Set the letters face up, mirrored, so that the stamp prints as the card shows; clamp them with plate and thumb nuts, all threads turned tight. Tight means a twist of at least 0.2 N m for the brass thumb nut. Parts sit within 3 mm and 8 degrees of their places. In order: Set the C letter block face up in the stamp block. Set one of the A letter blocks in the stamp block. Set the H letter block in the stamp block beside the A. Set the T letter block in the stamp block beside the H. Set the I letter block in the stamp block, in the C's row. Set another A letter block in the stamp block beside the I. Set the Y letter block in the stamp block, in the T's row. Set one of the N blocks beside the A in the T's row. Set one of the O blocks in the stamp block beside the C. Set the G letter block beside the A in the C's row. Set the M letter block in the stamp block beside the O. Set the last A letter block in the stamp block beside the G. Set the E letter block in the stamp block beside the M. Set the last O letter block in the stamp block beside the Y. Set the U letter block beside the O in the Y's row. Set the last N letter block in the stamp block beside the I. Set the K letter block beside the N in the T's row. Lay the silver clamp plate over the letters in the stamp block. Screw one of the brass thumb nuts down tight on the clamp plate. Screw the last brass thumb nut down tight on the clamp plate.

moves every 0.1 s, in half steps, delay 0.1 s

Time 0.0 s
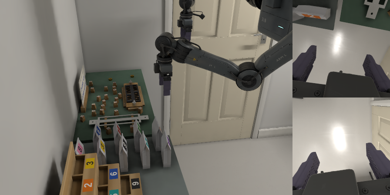C529 R554613614500600500487500599094e601509660 L518636510500600500487500599094e601611489

hold
B500499502
B499497508
B499494516
B499491524
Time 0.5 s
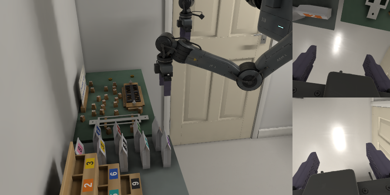C529 R553613614500600500486500599094e600509660 L519636509500600500486500599094e601611489

B498488532
B497485540
B497482547
B497479553
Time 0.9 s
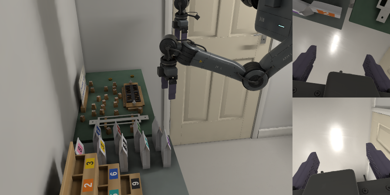C529 R545613608500600500475500597094e588509659 L523636500500600500475500597094e606611489

B497477558
B497476564
B497474569
B496472573
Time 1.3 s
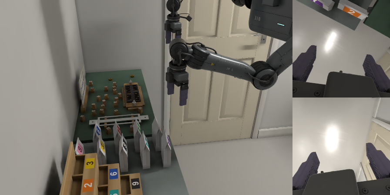C529 R533613596500600500458500591094e567509655 L531636486500600500458500591094e615611490

B496471576
B496470579
B496469581
B496469581
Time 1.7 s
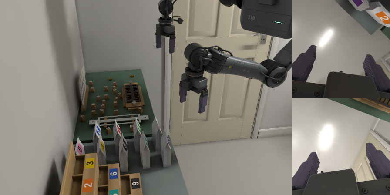C529 R522613578500600500437500578094e541509644 L546636471500600500437500578094e626611495

B497469581
B497469581
B496469579
B496470577
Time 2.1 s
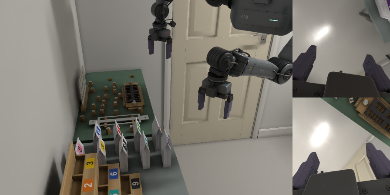C529 R515613559500600500422500563094e517509625 L562636460500600500422500563094e636611502

B496472574
B497473571
B497475566
B497477561
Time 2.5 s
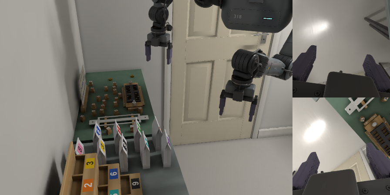C529 R513613537500600500409500541094e500509603 L583636452500600500409500541094e644611511

B497479555
B497482548
B497484541
B498487535
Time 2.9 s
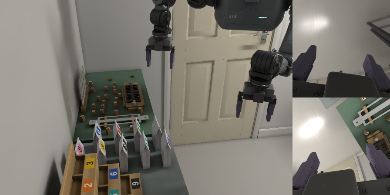C529 R514613522500600500403500525094e490509585 L598636450500600500403500525094e648611518

B499490528
B499493519
B499496511
hold
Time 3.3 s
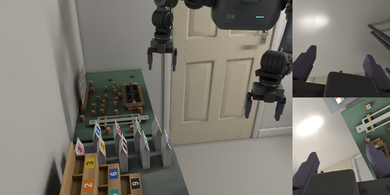C529 R516613515500600500402500518094e487509575 L604636450500600500402500518094e650611522

hold
hold
hold
E496501
E476506
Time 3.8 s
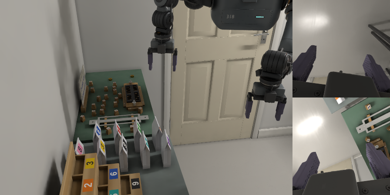C529 R516613515500600500402500518094e486509574 L605636450500600500402500518094e650611522

E446514
E415523
E398527
E399527
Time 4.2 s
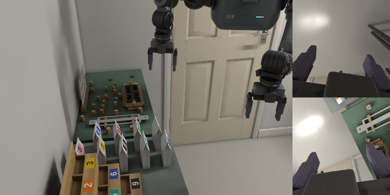C529 R516613515500600500402500518094e486509574 L605636450500600500402500518094e650611522

E422521
E454512
hold
hold
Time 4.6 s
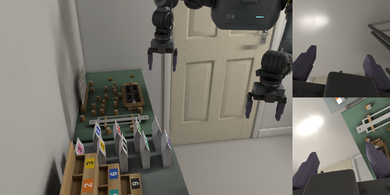C529 R516613515500600500402500518094e486509574 L605636450500600500402500518094e650611522

hold
hold
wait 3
Re492514503
Re485530505
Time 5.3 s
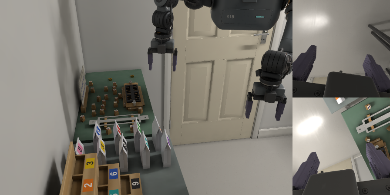C529 R516613515500600500402500518094e486509574 L605636450500600500402500518094e650611522

R499502501500502500460e483534506
R485512508500510500460e485532511
R468524514500520500460
R449538526500534500500
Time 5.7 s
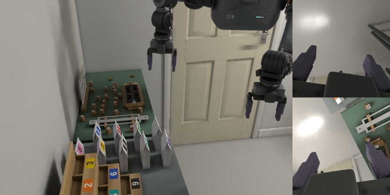C529 R515614516500600500402500521094e483516576 L605636450500600500402500518094e650611522

R433550534500544500500
R425556537500550500460
R422558537499552501460e477592566
R421558539500552503500e483606566
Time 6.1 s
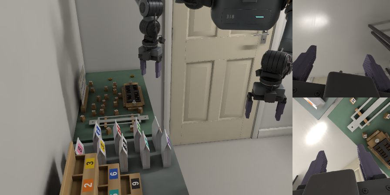C529 R501625522501600500413501550055e478529587 L605636450500600500402500518094e650611523

R421560539501552501500
R421560539500552500500
R422560540500552500500e509590555
R422560540501552501500e510550539
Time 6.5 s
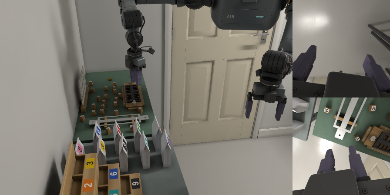C529 R484638531501600500440500580029e476553601 L605636450500600500402500518094e650611523

R418558539500552503500e507520528
R419556537500552503500e507518522
R421558539500552503500e506520517
R421558536499552501500e503514506
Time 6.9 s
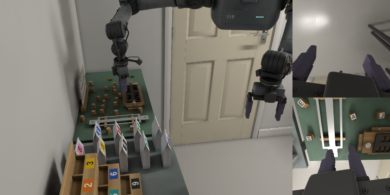C529 R467651540501600501476500597029e478560608 L605636450500600500402500518094e650611522

R419558537499552501500e501510499
R418556536499554501500e504524496
R422556537499552501500e507542493
R429554533500548500500e508548483
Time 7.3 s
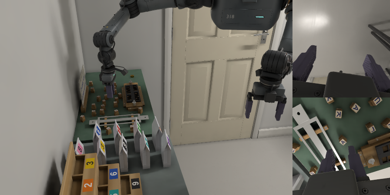C529 R449664548500600500516500599029e478564608 L605636450500600500402500518094e650611523

R436548528500542500500
R450536519499532501500
R468524514500522503500
R485512508501510501500
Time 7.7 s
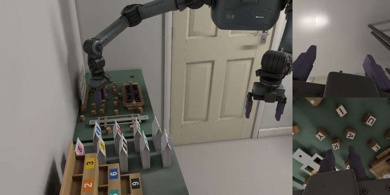C529 R435674555501600500546500589029e480574604 L605636450500600500402500518094e650611522

hold
R499500499
hold
hold
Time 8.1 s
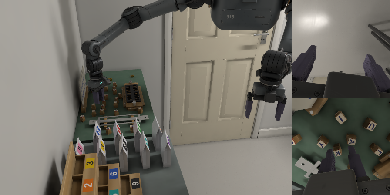C529 R433676556500600500550500586029e480575602 L605636450500600500402500518094e650611522

R500498500 L500498500
R500490500e500488500 L500490500e500488500
R500474500e500472500 L500474500e500472500
R499458499e500460503 L499458499e500460500
R500452500e499456504 L500454500e499458499
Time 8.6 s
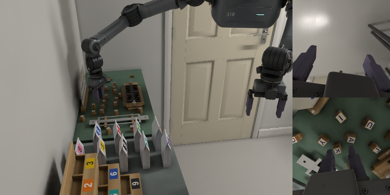C529 R433673556500600500550500587029e480572602 L605633450500600500402500518094e650608522

R500456500e499456501 L500456500e500458500
R500468500e501464499 L500468500e501460501
R500482500e503480497 L500484500e501476501
hold
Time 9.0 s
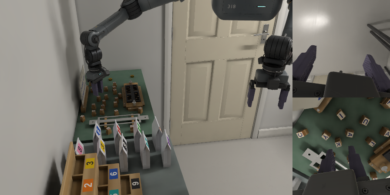C529 R433663556500600500550500587029e480563602 L605623450500600500402500518094e650599522

hold
hold
hold
R500500500
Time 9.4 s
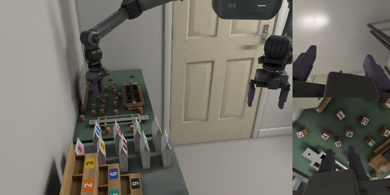C529 R433663556500600500550500587029e481563602 L605623450500600500402500518094e650598523

B507503495
B520508485
B534513474
B543516468
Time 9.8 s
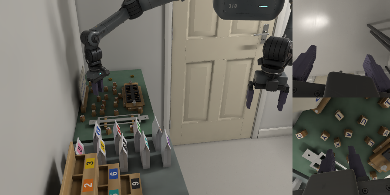C529 R434663556500600500553500585029e482563601 L602623445500600500402500521094e650599518

B544516467
B536513473
B522508483
hold
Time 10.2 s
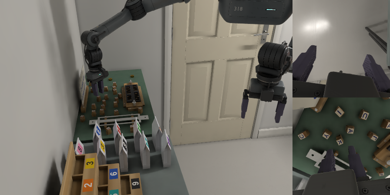C529 R434663554500600500560500580029e486563595 L592623429500600500404500529094e646598497

hold
hold
hold
hold
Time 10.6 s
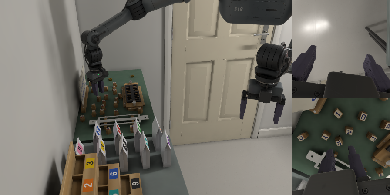C529 R434663555500600500560500580029e487563595 L591623429500600500405500530094e645598495

hold
R493514495502498504500
R484528484507496510500
R470536469513490519500
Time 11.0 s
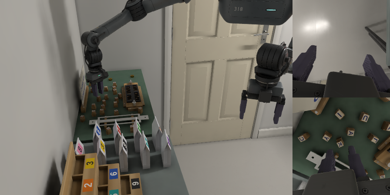C529 R433665554498600502560500580029e487564594 L591623429500600500405500530094e645598495

R455540453519484528500
R446540444523482536500
R443540439523482541500
R446536444519484538500
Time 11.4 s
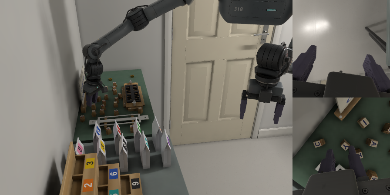C529 R423674544475596514550500587029e489573582 L591623429500600500405500530094e645598495

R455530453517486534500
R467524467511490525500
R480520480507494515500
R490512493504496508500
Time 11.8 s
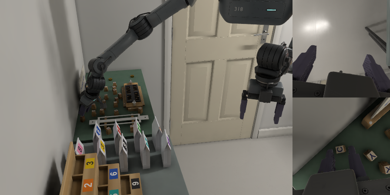C529 R415680535455587521542500591029e493580569 L591623429500600500405500530094e645598495

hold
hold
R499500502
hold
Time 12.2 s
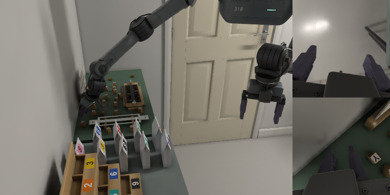C529 R414681534452585522541500591029e494581567 L591623429500600500405500530094e645598495

R501498496
R502494487498498499500
R504492473498494499500
R506494460500492500500
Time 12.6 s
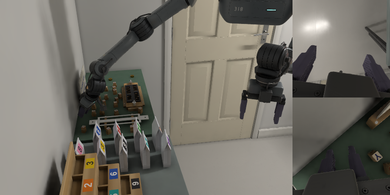C529 R414680532452585520540500592029e493581566 L591623429500600500405500530094e645598495

R507502456500490500500
R506508465500492500500
R504508481
R501504491
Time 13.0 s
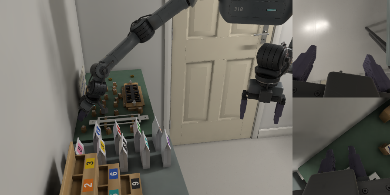C529 R416681524451585518534500594029e495582562 L591623429500600500405500530094e645598495

hold
hold
R505494489500496500500
R510490473500492500500
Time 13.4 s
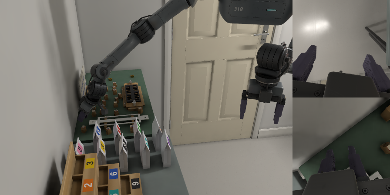C529 R416681523451585518534500594029e495582561 L591623429500600500405500530094e645598495

R513492458500488500500
R516498447500488500500
R514506456500490500500
R509510470500492500500
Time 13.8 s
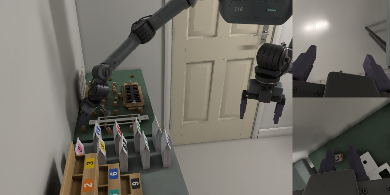C529 R418680515450585514527500596029e495582559 L591623429500600500405500530094e645598495

R504508488
R501502496
hold
hold
R499514502500502500500
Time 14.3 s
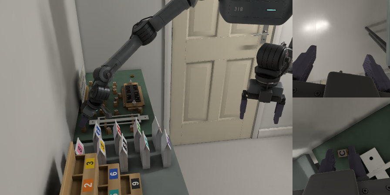C529 R419681511449585512523500597029e497583556 L591623429500600500405500530094e645598495

R497526500
R501528498500502500500
R501522498500502500480
R499512502
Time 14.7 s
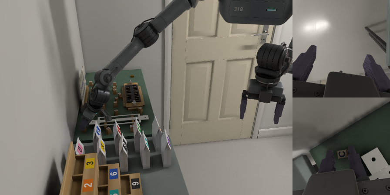C529 R419685511450585513524500597029e500585551 L591623429500600500405500530094e645598495

hold
hold
R500500500
hold
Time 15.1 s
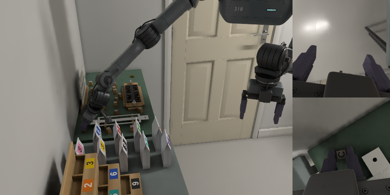C529 R419687511450585513525500597018e501585548 L591623429500600500405500530094e645598495

R500498500
R500482500
R499464502
R500460507500496500500e469482554
